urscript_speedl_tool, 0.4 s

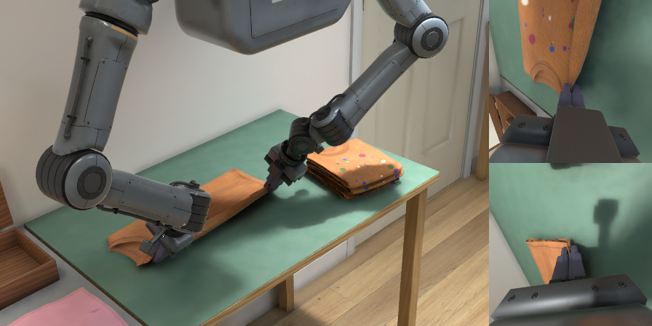R 25 943 1573, -38 85 36, 61 53 -59, 5. L -237 943 1297, -38 85 36, 62 52 -59, 5. Base. Camera 973, -2 49 87, 100 5 0

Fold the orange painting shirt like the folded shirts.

speedl(in_tool([0.000, 0.003, 0.000, 0.02, 0.00, 0.01]), a=5) # right
rq_move(236) # right
speedl(in_tool([-0.001, 0.002, 0.000, 0.01, 0.00, 0.01]), a=5) # left
rq_move(238) # left
set_base([0.000, 0.000, 0.000])
